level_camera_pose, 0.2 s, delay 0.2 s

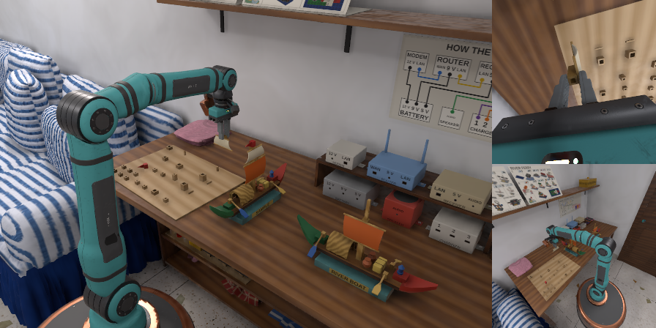R -89 636 1391, -1 100 1, -69 0 -73, 19. Base. Camera 1609, 0 48 88, 100 1 0
R478659598499600501431500427019 B500500500

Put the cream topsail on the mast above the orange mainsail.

R496643580499600500432500427000
